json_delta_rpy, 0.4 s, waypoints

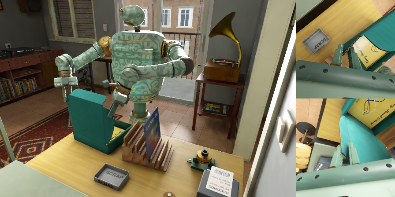R 524 -199 243, 39 28 -88, -60 80 -1, 16. L 578 93 242, 27 -40 -88, -85 -53 -1, 16. Base. Camera 1243 522 662, -86 -31 -40, -35 94 1

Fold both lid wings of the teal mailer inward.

{"right": {"position": {"x": -13.1, "y": 19.8, "z": -0.7}, "rotation": {"roll": 0.6, "pitch": 0.5, "yaw": -31.3}, "grip": 0.13}, "left": {"position": {"x": -18.4, "y": -14.1, "z": 1.4}, "rotation": {"roll": -0.4, "pitch": 0.5, "yaw": 31.7}, "grip": 0.13}, "base": {"forward": 0.0, "left": -0.1, "turn_left": 0.0}}
